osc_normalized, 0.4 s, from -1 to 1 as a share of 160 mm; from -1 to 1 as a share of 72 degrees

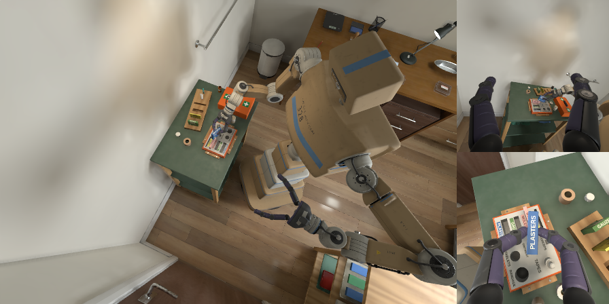R 452 -227 923, 54 35 -77, 54 -84 -1, 13, tips 0 -15 145, 0 14 146. L 358 258 1345, 65 -75 -7, -68 -63 37, 126, tips 0 75 146, 0 -74 147. Base. Camera 550 333 2075, -11 -34 -94, -97 22 4

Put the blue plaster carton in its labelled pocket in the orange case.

[-0.136, 0.373, -0.128, 0.002, -0.021, 0.206, 0.99, 0.000, 0.000, 0.000, 0.000, 0.000, 0.000, 0.000, 0.004, -0.001, 0.000, 0.000, 0.000, -1.00, 0.000, 0.000, 0.000, 0.000, 0.000, 0.000, 0.000, 0.000, 0.000]
